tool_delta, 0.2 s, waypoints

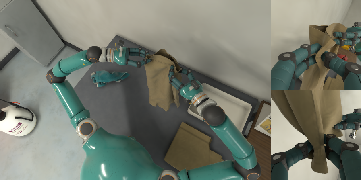R 97 640 354, -49 10 86, -86 -18 -47, 0, tips 0 -10 143, 12 6 146, -12 7 147. L -10 643 421, 99 11 -8, -6 -19 -98, 0, tips 0 12 145, 12 1 145, -12 -1 146. Base. Camera 1170, -9 92 39, 99 10 0

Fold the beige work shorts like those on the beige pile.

R499500500500500500500t500525485i500477487m500476486 L500500500t500469481i500521487m500521487 B500500500
